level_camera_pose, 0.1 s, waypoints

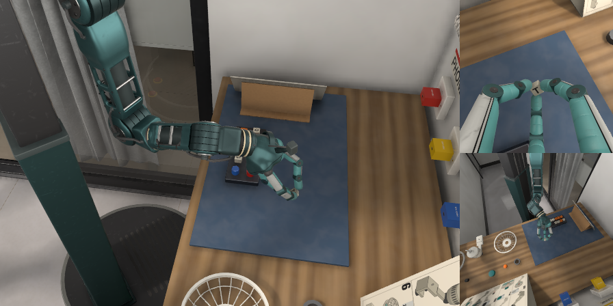R 135 851 638, 59 76 -27, -74 38 -55, 17, tips 0 -17 152, 14 8 152, -16 9 152. Base. Camera 932, -1 75 66, 100 1 0
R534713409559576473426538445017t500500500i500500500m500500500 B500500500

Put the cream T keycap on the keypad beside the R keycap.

R526712422559578478424544453002t500506498i493496497m508495496
